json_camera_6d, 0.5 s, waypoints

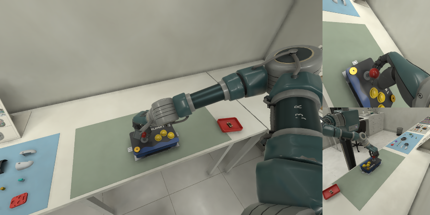R -77 109 600, 0 70 72, -76 -46 45, 28, tips 15 24 124, 24 67 125, 6 67 125, -10 43 56, -22 42 51. Base. Head -20 46. Camera 610, 0 -70 -72
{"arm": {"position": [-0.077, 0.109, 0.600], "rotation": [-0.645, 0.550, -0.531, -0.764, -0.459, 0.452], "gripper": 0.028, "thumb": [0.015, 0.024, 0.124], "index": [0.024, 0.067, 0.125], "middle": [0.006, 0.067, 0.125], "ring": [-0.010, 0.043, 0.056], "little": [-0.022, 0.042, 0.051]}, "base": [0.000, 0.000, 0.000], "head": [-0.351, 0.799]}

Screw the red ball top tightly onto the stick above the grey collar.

{"arm": {"position": [-0.078, 0.111, 0.601], "rotation": [-0.644, 0.556, -0.525, -0.765, -0.464, 0.447], "gripper": 0.013, "thumb": [0.016, 0.037, 0.122], "index": [0.023, 0.061, 0.124], "middle": [0.006, 0.061, 0.123], "ring": [-0.010, 0.042, 0.056], "little": [-0.021, 0.042, 0.051]}, "base": [0.000, 0.000, 0.001], "head": [-0.352, 0.799]}
